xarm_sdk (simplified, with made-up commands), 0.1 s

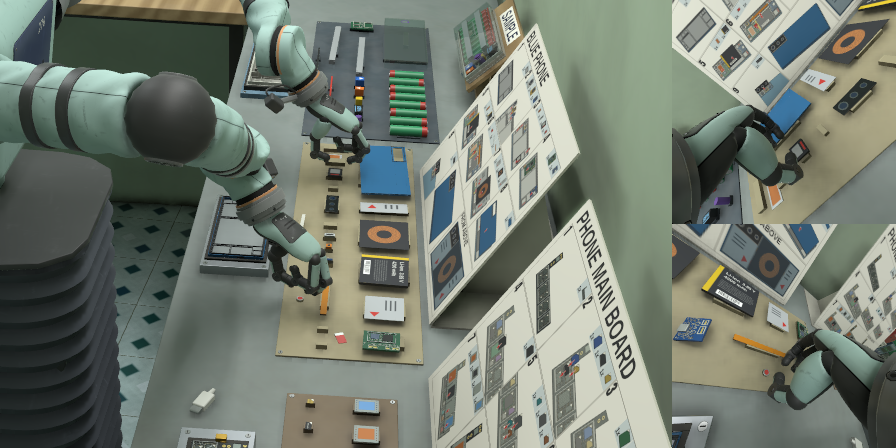R 479 -152 23, 0 0 -100, 87 -49 0, 6, tips 15 26 90, 15 52 92, 6 37 63. L 518 204 27, 0 0 -100, -100 5 0, 14, tips 14 -21 90, 14 -59 92, 5 -36 63. Base. Camera 531 -1356 853, -1 86 -52, 100 4 5
right.set_servo_cartesian([479.4, -151.8, 22.7, -179.8, 0.3, 60.8])
right.set_gripper_position(60)
right.move_thumb(14.7, 26.3, 90.0)
right.move_index(15.2, 52.5, 91.5)
right.move_middle(5.6, 36.7, 62.5)
left.set_servo_cartesian([517.7, 203.6, 27.1, 179.9, 0.1, -92.7])
left.set_gripper_position(150)
left.move_thumb(14.5, -20.7, 90.4)
left.move_index(14.1, -58.7, 91.5)
left.move_middle(5.4, -36.3, 62.5)
base.move(0.0, 0.0, 0.0)

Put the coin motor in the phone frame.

right.set_servo_cartesian([478.1, -149.6, 21.4, -180.1, -0.1, 60.2])
right.set_gripper_position(64)
right.move_thumb(14.4, 26.4, 90.2)
right.move_index(15.5, 53.0, 91.4)
right.move_middle(5.6, 36.7, 62.8)
left.set_servo_cartesian([517.0, 203.0, 27.7, 180.0, 0.1, -92.7])
left.set_gripper_position(151)
left.move_thumb(14.5, -20.6, 90.4)
left.move_index(14.1, -58.9, 91.6)
left.move_middle(5.4, -36.2, 63.1)
